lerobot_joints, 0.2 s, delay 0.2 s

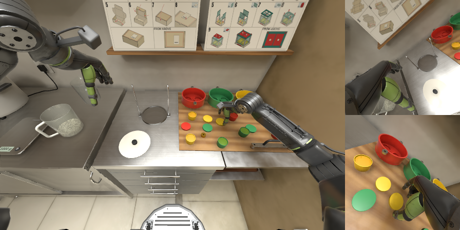R joints 48 50 -47 99 44 -70 36, 560 -277 51, 1 0 -100, 100 4 1, 45, tips 15 6 124, 15 87 125, 7 44 74, -10 40 66, -22 39 59. L joints 96 57 -57 120 78 -103 57, 432 229 317, 0 0 -100, -100 0 0, 96, tips 15 12 123, 21 -106 124, 4 -106 125, -13 -107 122, -28 -104 102. Torso joints 442. Base. Head 0 46. Camera 103 0 542, 70 0 -72, 0 -100 0
{"right_j1.pos": 48.1, "right_j2.pos": 49.9, "right_j3.pos": -47.1, "right_j4.pos": 98.8, "right_j5.pos": 44.1, "right_j6.pos": -70.4, "right_j7.pos": 36.0, "right_grip.pos": 47, "right_thumb_x.pos": 14.9, "right_thumb_y.pos": 5.8, "right_thumb_z.pos": 124.3, "right_index_x.pos": 15.0, "right_index_y.pos": 87.2, "right_index_z.pos": 125.2, "right_middle_x.pos": 6.6, "right_middle_y.pos": 43.9, "right_middle_z.pos": 74.0, "right_ring_x.pos": -9.8, "right_ring_y.pos": 40.4, "right_ring_z.pos": 65.8, "right_little_x.pos": -21.7, "right_little_y.pos": 39.5, "right_little_z.pos": 59.3, "left_j1.pos": 96.0, "left_j2.pos": 56.6, "left_j3.pos": -57.4, "left_j4.pos": 120.2, "left_j5.pos": 78.2, "left_j6.pos": -103.1, "left_j7.pos": 57.5, "left_grip.pos": 100, "left_thumb_x.pos": 15.0, "left_thumb_y.pos": 12.0, "left_thumb_z.pos": 123.1, "left_index_x.pos": 21.1, "left_index_y.pos": -105.6, "left_index_z.pos": 124.2, "left_middle_x.pos": 4.0, "left_middle_y.pos": -106.2, "left_middle_z.pos": 125.3, "left_ring_x.pos": -12.5, "left_ring_y.pos": -106.9, "left_ring_z.pos": 121.5, "left_little_x.pos": -28.1, "left_little_y.pos": -104.4, "left_little_z.pos": 102.2, "t1.pos": 441.8, "forward.pos": 0.0, "left.pos": 0.0, "turn_left.pos": 0.0, "pan.pos": 0.0, "tilt.pos": 45.8}

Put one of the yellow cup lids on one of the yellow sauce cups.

{"right_j1.pos": 48.0, "right_j2.pos": 49.8, "right_j3.pos": -47.1, "right_j4.pos": 98.5, "right_j5.pos": 44.0, "right_j6.pos": -70.2, "right_j7.pos": 35.9, "right_grip.pos": 47, "right_thumb_x.pos": 14.9, "right_thumb_y.pos": 5.9, "right_thumb_z.pos": 124.3, "right_index_x.pos": 15.1, "right_index_y.pos": 87.0, "right_index_z.pos": 125.1, "right_middle_x.pos": 6.5, "right_middle_y.pos": 43.1, "right_middle_z.pos": 73.6, "right_ring_x.pos": -9.9, "right_ring_y.pos": 40.2, "right_ring_z.pos": 65.5, "right_little_x.pos": -21.2, "right_little_y.pos": 39.2, "right_little_z.pos": 59.4, "left_j1.pos": 95.9, "left_j2.pos": 56.6, "left_j3.pos": -57.5, "left_j4.pos": 120.2, "left_j5.pos": 78.2, "left_j6.pos": -103.1, "left_j7.pos": 57.5, "left_grip.pos": 100, "left_thumb_x.pos": 15.0, "left_thumb_y.pos": 12.0, "left_thumb_z.pos": 123.1, "left_index_x.pos": 21.1, "left_index_y.pos": -105.6, "left_index_z.pos": 124.2, "left_middle_x.pos": 4.0, "left_middle_y.pos": -106.2, "left_middle_z.pos": 125.3, "left_ring_x.pos": -12.6, "left_ring_y.pos": -106.9, "left_ring_z.pos": 121.5, "left_little_x.pos": -28.2, "left_little_y.pos": -104.3, "left_little_z.pos": 102.2, "t1.pos": 441.8, "forward.pos": 0.0, "left.pos": 0.0, "turn_left.pos": 0.0, "pan.pos": 0.0, "tilt.pos": 45.8}
